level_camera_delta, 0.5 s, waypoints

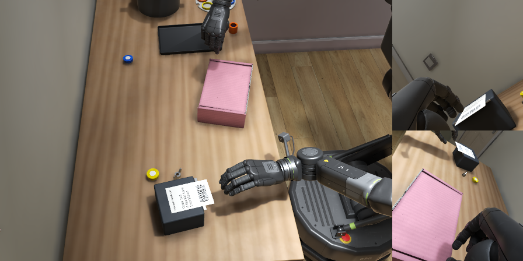R 77 901 1072, 0 100 0, -35 -1 -94, 5, tips 15 32 124, 16 61 125, 6 43 74, -10 40 66, -21 39 60. L 90 949 576, -76 62 -20, 60 78 16, 30, tips 15 -24 124, 21 -70 125, 4 -69 125, -13 -70 122, -27 -72 109. Base. Camera 1836, 0 78 63, 100 0 0

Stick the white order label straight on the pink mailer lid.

R500501501499499500499t500500500i500501500m500500500r500500500l500500500 L488509497500500500499t500499500i500501500m500499500r500499500l500500500 B500500500
